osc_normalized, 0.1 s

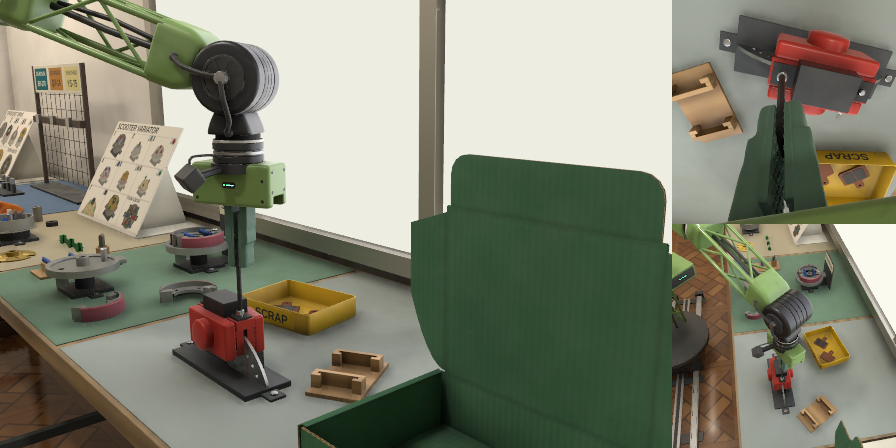R 1033 -85 148, -2 -2 -100, -96 27 1, 4. Base. Camera 1286 -922 395, -15 97 -21, 99 15 -2

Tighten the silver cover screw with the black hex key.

[0.007, -0.002, -0.003, -0.004, -0.003, -0.247, 1.00, 0.000, 0.000, 0.000]
